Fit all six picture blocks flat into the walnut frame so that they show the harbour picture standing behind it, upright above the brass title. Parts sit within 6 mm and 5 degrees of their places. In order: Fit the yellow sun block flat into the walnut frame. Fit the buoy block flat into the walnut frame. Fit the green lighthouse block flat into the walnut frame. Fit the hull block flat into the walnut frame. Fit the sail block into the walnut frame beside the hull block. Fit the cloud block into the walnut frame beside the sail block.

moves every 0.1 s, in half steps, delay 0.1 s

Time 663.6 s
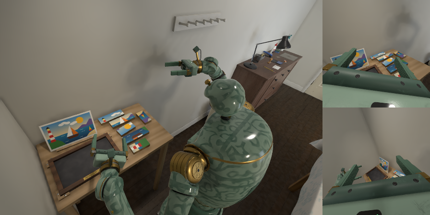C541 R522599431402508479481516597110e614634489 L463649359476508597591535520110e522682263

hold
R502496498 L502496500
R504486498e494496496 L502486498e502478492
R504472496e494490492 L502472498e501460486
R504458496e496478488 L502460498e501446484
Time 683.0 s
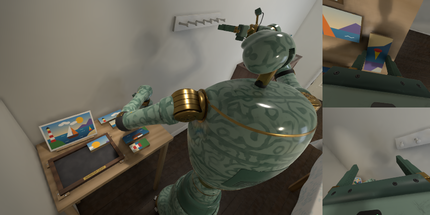C541 R582555469411507544545517588110e685599448 L494706450499600499575501566054e477644380

L490442486506484506500
L479440473510468512500
L469448461513452518500
L462458451515442523500
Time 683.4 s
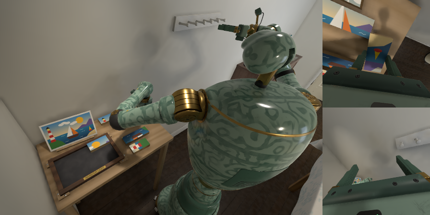C541 R582555469411507544545517588110e685599448 L491695446493600505563501577054e472639377

L458466447513436526500
L458470443509434528500e477466469
L456472440507432528500e483470481
L458474437503432526500
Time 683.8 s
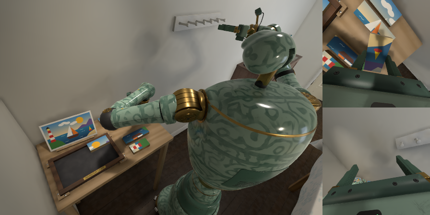C541 R582555469411507544545517588110e685599448 L483688435471596506523501597054e466629368

L458474435499430524500
L460478433495430520500
L462482431495428516500
L466486431494426510500
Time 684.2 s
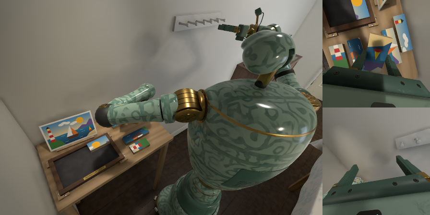C541 R582554469411507544545517588110e685599448 L474683422458590488474500596054e462623366

L468490431494426506500
L472494433496426502500
L474498433500426498500
L478504435504426496500
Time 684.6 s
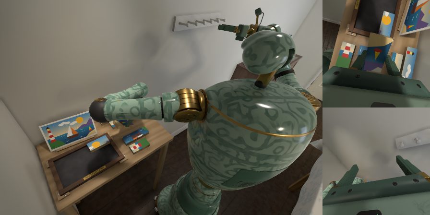C541 R582555469411507544545517588110e685599448 L468681408467588466428500570054e460613364

L480510439508426494500
L482514443512428494500
L482516447518430493500
L482518451524432495500
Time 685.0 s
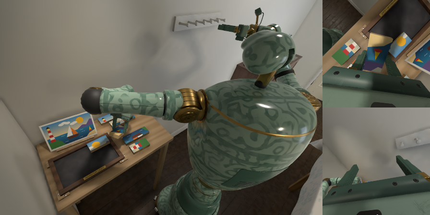C541 R582554469411507544545517588110e685599448 L463684395490591460403500524054e458597358

L482520453526432499500
L480522457528432503500
L479526459530432507500
L479528459530434511500
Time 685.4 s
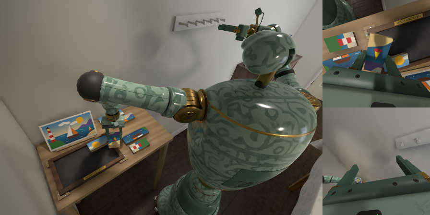C541 R582554469411507544545517588110e685599448 L459688385505597478403499476054e460579354

L479528461528438513500
L483526469522450511500
L487524478514466509500
L494518488508480506500
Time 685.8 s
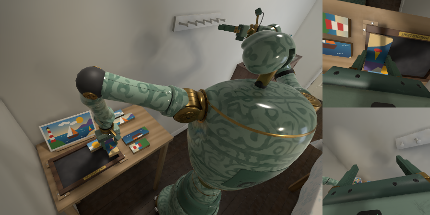C541 R582554469411507544545517588110e685599448 L455694377502600497420500440054e462573351

L498510496
L500504500
hold
hold
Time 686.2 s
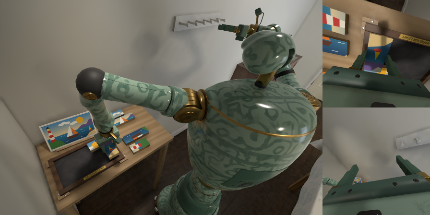C541 R582554469411507544545517588110e685599448 L454696377500600500424500435054e462574351

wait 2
L498506500500500502500
L494512502
L494512502500500502500
L496508500
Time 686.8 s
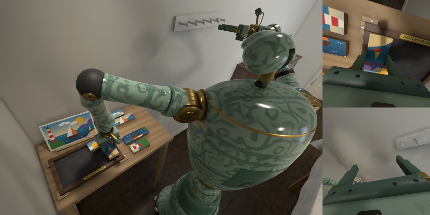C541 R582554469411507544545517588110e685599448 L454698377499600500424499435054e461575351

L500510498
L502514498
L502518500
L502518500
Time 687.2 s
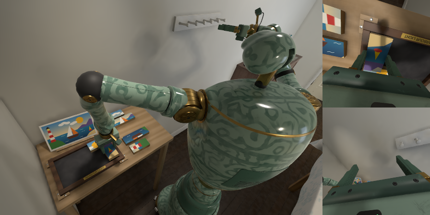C541 R582554469411507544545517588110e685599448 L453700377499600500424499435054e461578352

L504516500
L506514500
L506510500
L504508500
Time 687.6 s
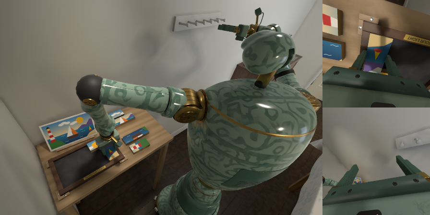C541 R582554469411507544545517588110e685599448 L454704377499600500424499435054e460581352

hold
hold
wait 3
L502502500500500500516
hold
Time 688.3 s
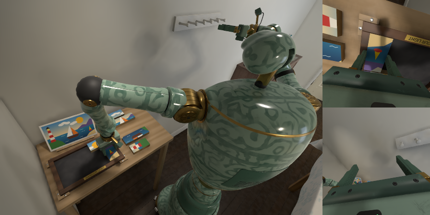C541 R582554469411507544545517588110e685599448 L454705377499600500424499435054e460582352

hold
hold
L500494500
L500488500500502500500
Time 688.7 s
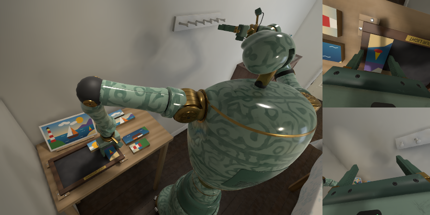C541 R582554469411507544545517588110e685599448 L454705377499600500424499435070e459582352

L506478498494506496496
L516468495488514492500
L528464493478526487500
L538466491465538483500
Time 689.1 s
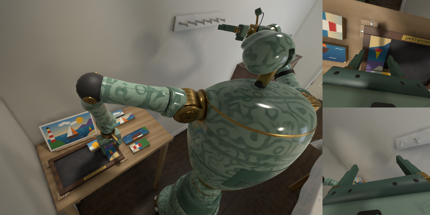C541 R582554469411507544545517588110e685599448 L456700377502600494419498441066e460579352

L546472488457546484500
L550478488455552486500
L550480492456554490500
L548482498458556496500
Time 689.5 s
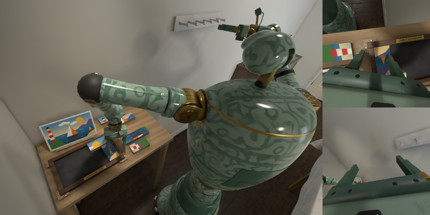C541 R582555469411507544545517588110e685599448 L466695375505593463404495473066e459582355

L548486504464560499500
L550492512472564501500
L551496522482566503500
L553504532490568502500
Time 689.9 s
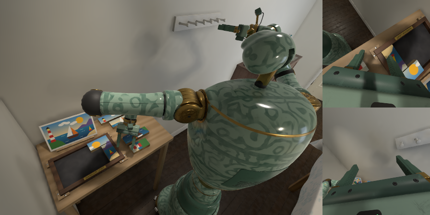C541 R582555469411507544545517588110e685599448 L476692376485581444402494517066e458599357

L556510542498568498500
L558516550504568492500e523590523
L556516550508562488500
L550516546508554488500
